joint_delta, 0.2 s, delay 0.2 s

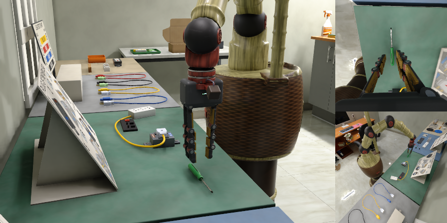R joints -68 36 27 67 0 48 142, 290 650 74, 0 1 -100, 96 27 0, 34. Torso joints 241. Base. Camera 377 1470 419, -1 -96 -29, -100 1 -1

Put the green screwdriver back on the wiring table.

R500475486505500536500500 B500500500
